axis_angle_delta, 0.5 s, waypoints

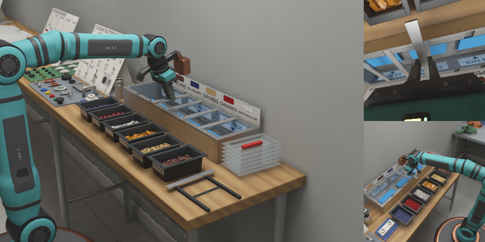R 333 542 144, 17 28 -94, -86 50 -1, 19. Camera 1153 -1058 782, -40 83 -38, 90 43 -1

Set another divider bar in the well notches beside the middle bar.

position: -7.1 10.4 -1.6; rotation: 0.58 0.36 -0.73 0.9; gripper: 1.0
